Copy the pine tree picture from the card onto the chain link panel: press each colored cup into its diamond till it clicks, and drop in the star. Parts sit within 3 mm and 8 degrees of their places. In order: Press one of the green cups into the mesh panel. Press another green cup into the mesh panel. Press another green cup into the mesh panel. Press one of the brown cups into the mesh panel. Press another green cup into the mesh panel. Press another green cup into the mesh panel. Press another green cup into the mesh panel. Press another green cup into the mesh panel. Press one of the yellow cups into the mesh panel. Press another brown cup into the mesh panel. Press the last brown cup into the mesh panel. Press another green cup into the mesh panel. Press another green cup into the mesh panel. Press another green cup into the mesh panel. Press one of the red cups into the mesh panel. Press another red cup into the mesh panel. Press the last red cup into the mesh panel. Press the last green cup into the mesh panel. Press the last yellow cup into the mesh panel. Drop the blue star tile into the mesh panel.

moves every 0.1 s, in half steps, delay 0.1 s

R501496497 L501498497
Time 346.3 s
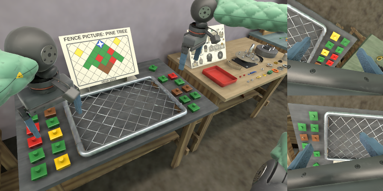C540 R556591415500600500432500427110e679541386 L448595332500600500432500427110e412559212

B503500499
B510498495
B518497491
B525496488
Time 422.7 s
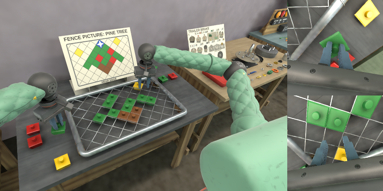C540 R513652452500600499402500478036e638619451 L423648372500600499449500414016e386579251

R561496588502522499500 L572498573500526500500e520500604
R561498588502522499500 L571500571500526500500e524502603
R560496586501520502500 L569498572502526499500e527504601
R560494586501520502500 L570496570502526499500e531504599
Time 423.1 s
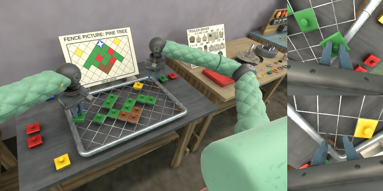C540 R528652472500600499400500495036e649620447 L439648389500600499432499427016e390577273

R564498589502522499500 L571500571503528501500
R563502587502522499500 L572504573503528501500
R552510574502518499500 L561514561500524500500
R537520555502514499500e504504498 L542524541500520500500e525522566
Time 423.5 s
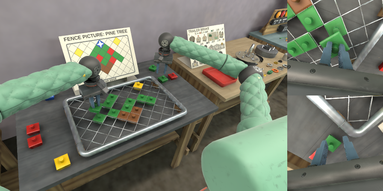C540 R540652489500600499400500509036e656621444 L453648403500600500420500440016e398577293

R519520528502510499500 L520522521502514499500
R508506507 L507512505
hold
hold
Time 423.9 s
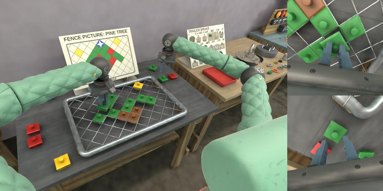C540 R547656500500600500402500519036e659621443 L461653412500600499413500452016e401580301

hold
hold
hold
R495496496 L497496495
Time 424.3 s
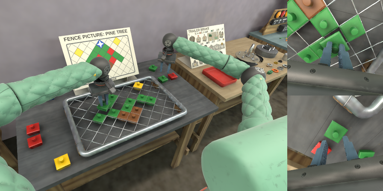C540 R547656500500600500402500519036e659621443 L461653412500600500413500452016e401580301

L497496495
hold
hold
R501512497 L501524497500498500500
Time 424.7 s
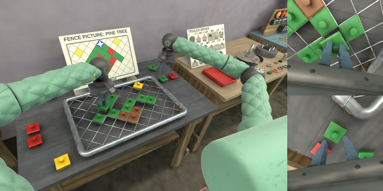C540 R547656500500600500402500519036e658621444 L461653411500600500413500451016e401580301

R501528497 L500548496500496500500
R501536497 L498550496
R501534497 L499536498
R503528496 L501530497e502520517
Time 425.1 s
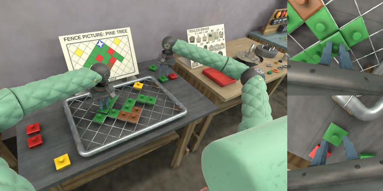C540 R547662500500600500402500519036e659623443 L461661411500600499413500450016e400584302

R501522497 L501526497e504514516
R499516498 L500512496500500500500
R497512499 L500496496
L500492496
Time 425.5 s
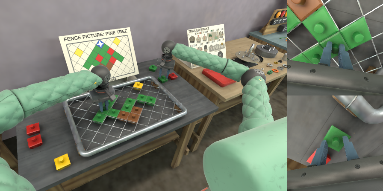C540 R547667500500600500402500519036e659624443 L461663411500600501413500450016e400584302

hold
hold
hold
hold
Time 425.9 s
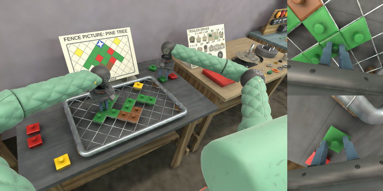C540 R547668500500600500402500519036e660624443 L461663411500600500413500450016e400584302

R502492495
hold
hold
hold
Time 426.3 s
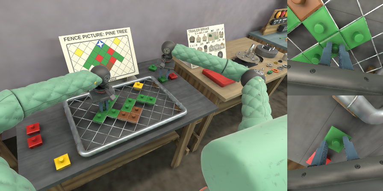C540 R547668499500600500402500519036e660624443 L461663411500600500413500450016e400584302

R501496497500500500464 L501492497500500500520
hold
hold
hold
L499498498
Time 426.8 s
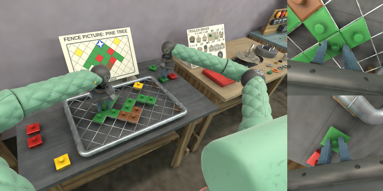C540 R547668499500600500402500519016e660624443 L461662411500600500413500450036e400584302

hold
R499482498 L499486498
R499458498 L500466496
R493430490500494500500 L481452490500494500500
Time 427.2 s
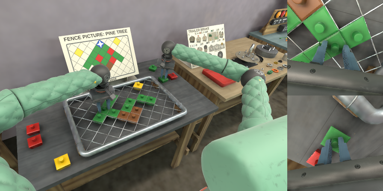C540 R547667500500600500402500519016e660624443 L461662411500600500413500450036e400583302

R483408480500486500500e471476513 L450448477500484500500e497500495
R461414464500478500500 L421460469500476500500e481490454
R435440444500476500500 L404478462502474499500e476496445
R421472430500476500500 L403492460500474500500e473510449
